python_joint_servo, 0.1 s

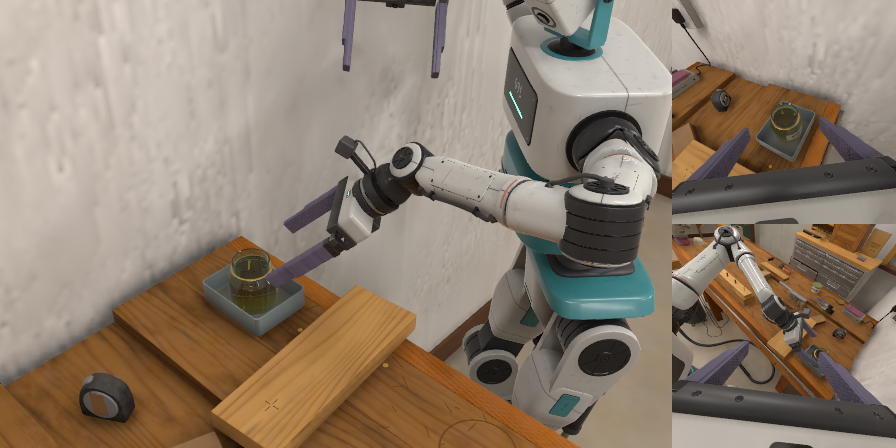R joints 155 26 -120 100 -9 46 -39, 379 78 1299, 11 74 -66, 99 -10 5, 128. L joints -49 119 48 127 -125 48 71, 551 240 1062, 75 -13 -65, -17 -99 0, 128. Torso joints 379. Camera 499 1194 1810, -2 -81 -59, -100 3 0
right.servo_j([2.709, 0.453, -2.098, 1.753, -0.156, 0.796, -0.676])
right.gripper.move(0.128)
left.servo_j([-0.851, 2.069, 0.839, 2.209, -2.185, 0.843, 1.235])
left.gripper.move(0.128)
torso.move(0.379)

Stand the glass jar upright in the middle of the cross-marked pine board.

right.servo_j([2.708, 0.453, -2.098, 1.752, -0.156, 0.797, -0.677])
left.servo_j([-0.873, 2.086, 0.839, 2.188, -2.201, 0.826, 1.244])
